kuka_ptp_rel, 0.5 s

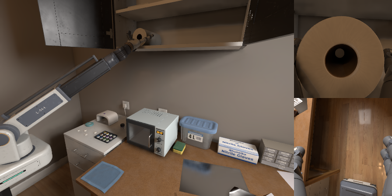R joints 13 116 124 30 -86 84, 661 -185 332, 54 38 -75, 11 -91 -39, 126, tips 0 -75 146, 12 74 147, -12 74 147. L joints 56 123 232 -90 -27 162, 361 843 750, 3 88 48, 100 -2 -2, 126, tips 0 76 145, 12 -74 146, -12 -73 147. Torso joints 522. Camera 896 2 612, -48 83 -28, 86 51 1

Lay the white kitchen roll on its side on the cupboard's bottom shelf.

L: PTP_REL {A1 -3.18, A2 0.64, A3 -46.0, A4 -0.59, A5 -2.66, A6 -1.31}
